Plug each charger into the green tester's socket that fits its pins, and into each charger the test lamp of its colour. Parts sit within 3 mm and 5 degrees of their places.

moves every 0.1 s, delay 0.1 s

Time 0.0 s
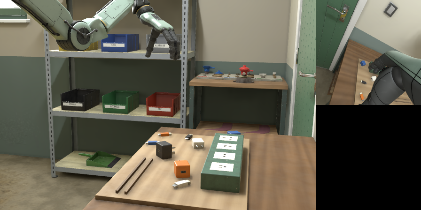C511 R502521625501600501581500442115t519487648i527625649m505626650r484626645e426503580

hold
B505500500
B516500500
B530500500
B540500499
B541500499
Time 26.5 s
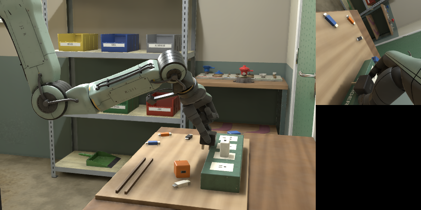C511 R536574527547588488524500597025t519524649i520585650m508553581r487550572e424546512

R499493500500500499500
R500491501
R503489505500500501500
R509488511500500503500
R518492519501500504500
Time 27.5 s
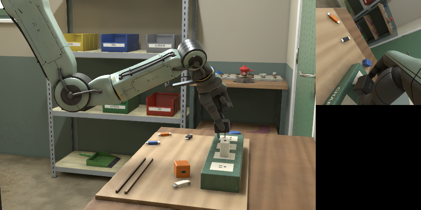C511 R550568542539591490524500597026t519524649i520585650m508553581r487550572e444538516

R512500511
R503499503501500500500
R499499500
hold
Rt501506499i501495499m500500501r500499501
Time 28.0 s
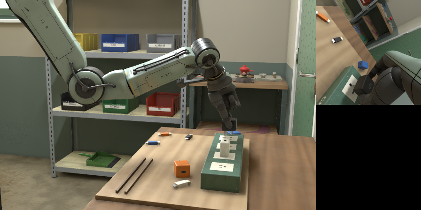C511 R554568546537593491524500597026t519524649i520585650m508553581r487550572e448536517

R500501500502500501500t501510498i501491498m500500499r500500499
R500502500503500503500t501512498i501488498m500501497r500501497
R500505500t501512498m500500496r500501497
R500507500501500501500t501513498i502488498m500500497r500501497
R499508500m500501497
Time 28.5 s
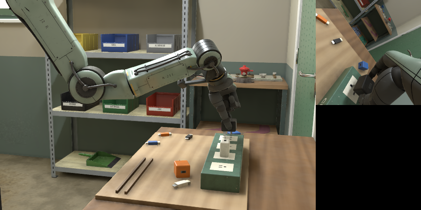C511 R554570547534594493524498597025t519525649i520585650m508553579r487551570e449536516

R500507500r500501498
R500504500
hold
hold
hold
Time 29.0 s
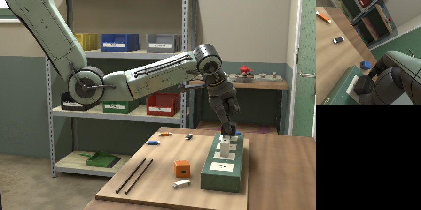C511 R554572547534594494524498597025t518526649i520585650m508554576r487552567e448536516

R500502500t502519496i502481495m500500501r500500501
R500504500t503526494i503475493
R500507500t504526493i504475492
R500509500t504527493i504474493m500500499r500500499
R499510500
R498511500
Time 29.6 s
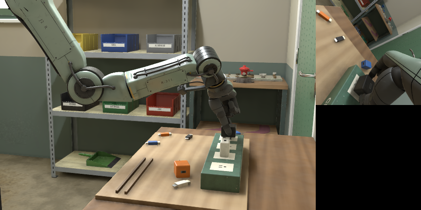C511 R554574546534594494524497597024t518526648i520584650m508554577r487552568e448536516

R498512500
R498513500
hold
hold
hold
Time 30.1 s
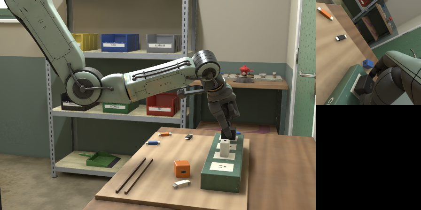C511 R554576546535594494524497597024t518527648i520585650m508554576r487552567e447537516

R499505500t503513498i502486497
R500501500t501500500i500499500
R500500500t500499500i500501500
R500501500
Rt500500499
Rt500499500i500501500
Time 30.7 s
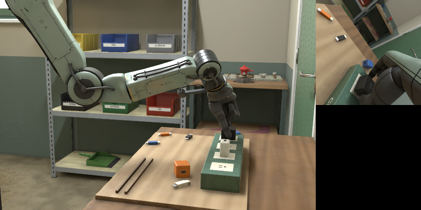C511 R554576546534594494524498597027t517524648i519587650m508554576r487552567e447536516

Rt500496500i500505500m500500501r500500501
Rt501492501i500509500m500499506r500498505
Rt501494500i500506499m500499507r500497508
Rt501498500i500502500m500500507r500497508
R500499500t501501500m499500507r500499506
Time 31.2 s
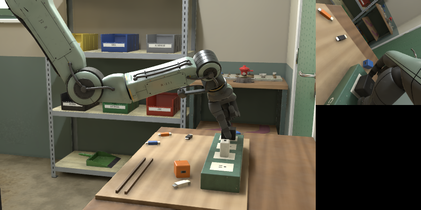C511 R554576546534594494524498597037t518517649i519594650m508553582r487549574e447536516

R499495500t501501500m499499506r500500504
R498489501
R497482503500499500500m500500502
R497476506499497500500r500500501
R499473514499494501500
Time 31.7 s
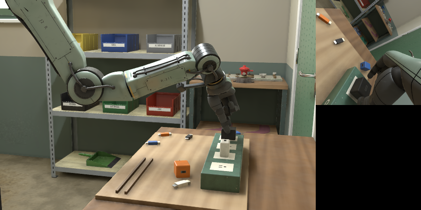C511 R553570547534594494523498597036t519519648i519594650m508552589r487549579e448536516

R503475523499490501500
R508483533498485501500
R512494539498482501500
R513507537500481500500
R511518532500482500500
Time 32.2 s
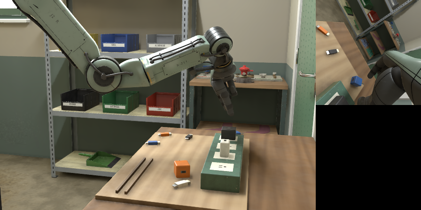C511 R557562564534594500497501600036t519519648i519594650m508553589r487549580e459529522

R509527524501485500500
R507532518501487500500
R505530510501491499500
R504523505501495499500
R501514501
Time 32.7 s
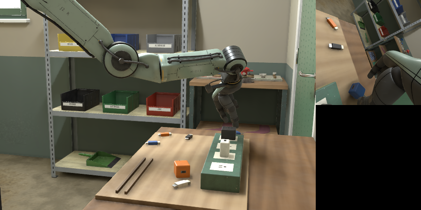C511 R561578575533594509473500596036t519519648i519594650m508553589r487549580e471517527

R500504500
hold
hold
R501505500t500501500i500498499
R502510500t501500500
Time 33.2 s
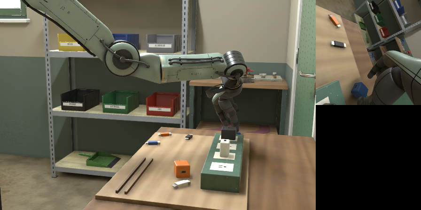C511 R561579575533594509473500596036t519519648i519594650m508553589r487549580e471517527

R503514501t501506499i501493499m500500499r500500499
R503517501t500501500i500500501m500500501r500499500
R502515500t500501500i500500501m500500501r500500501
R502511500t500509499i501491499m500500498r500500498
R501506500t500500501i500498500m501500500r500501500
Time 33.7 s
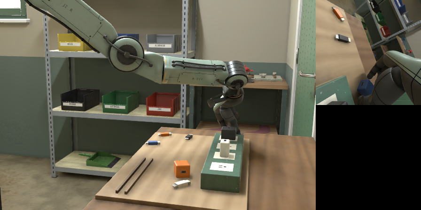C511 R563588575533594509473500596028t520523648i520589650m508553589r487548579e474514528

Rt500502500i500497499m501500500
Rt500497501i499504501m500500501r500500501
hold
Rt500501500i499500500
Rt500505500i500494500
Rt500506500
Rt500505500i501494500
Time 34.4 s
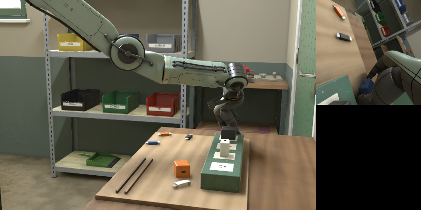C511 R563588575533594509473500596026t520525649i519587650m508552589r487549580e475513528

Rt500504500i501493500
Rt500504500i501494500
Rt499504500i500494500
Rt500502499i500497499
Rt501506498i501493498m500500499r500500498
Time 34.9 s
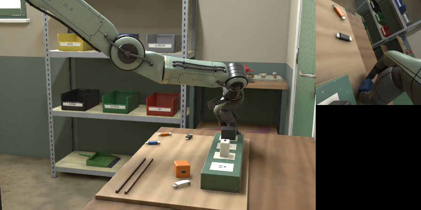C511 R563588575533594509473500596016t520531649i521579651m508552589r487549580e475513528

Rt501510497i502489497m500500496r500500496
R500499500t501512497i502489497
R499494499i501489497m500500496r500500497
R499486498500500501500m500500496r500500497
R496476494500502503500m500500496r500500497
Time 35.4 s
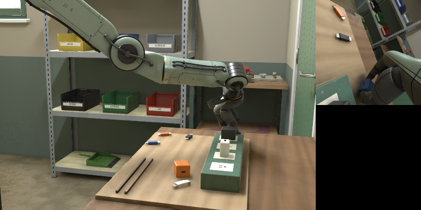C511 R563587575533594509473500596014t520532648i521578650m508553585r487549575e474514527

R492467489500504505500m500500496r500500497
R488462483500506507500m500500496r500501497
R484460477501508510500
R480467471501509511500t501511498m500500497r500501497
R476476465500509512500
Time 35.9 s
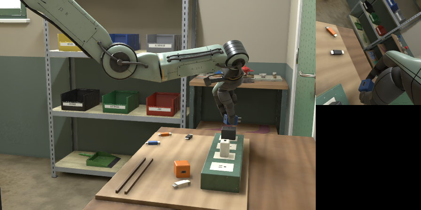C511 R557569568524597508482497598014t520532648i520578650m508553579r487550571e469520523

R473486461500509513500m500501498r500501498
R470494458500509513500
R469499456500509513500
R469501456500510512500
R470507458499510512500
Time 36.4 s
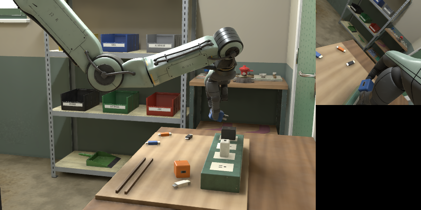C511 R539562544501600506502494600015t520532648i520578650m508554576r487551568e459529511

R471513460499509513500
R475521463499509512500
R479527467499508511500
R485530475499506509500
R491529482498505507500
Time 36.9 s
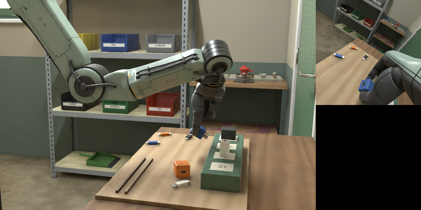C511 R524572524482598506520497598015t520532648i520578650m508554576r487551568e451534504

R497523490498503504500
R501516496499501502500
R502508498
hold
hold
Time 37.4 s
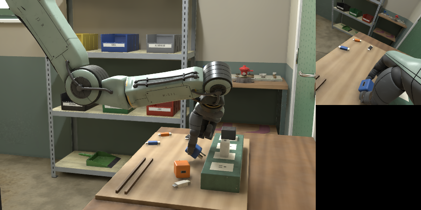C511 R523581520476597506524500597015t520532648i520578650m508554576r487551568e451534503

hold
R503499500500500499500t501510498i502490498r500501499
R506498499500500497500t500508498i501492498
R505494498499500492500t500506499i501493498
R503491499497500487500i500494498r500500501
